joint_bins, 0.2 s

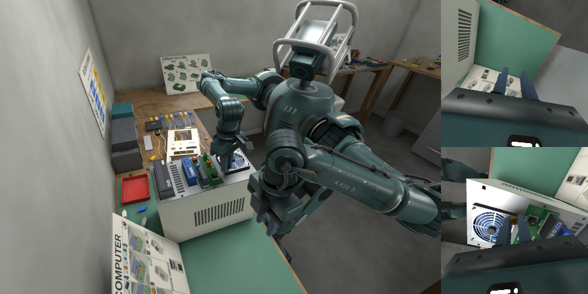R joints 106 -8 -85 74 -75 96 -36, 390 131 273, 0 0 -100, 86 51 0, 15. L joints 127 71 -103 99 106 -110 38, 400 389 326, 0 0 -100, -14 99 0, 27. Torso joints 340. Base. Camera 607 616 759, -30 -74 -60, -93 36 2

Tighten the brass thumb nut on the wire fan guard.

133 127 122 126 134 125 210 18 128 128 128 128 128 128 128 62 128 128 128 128
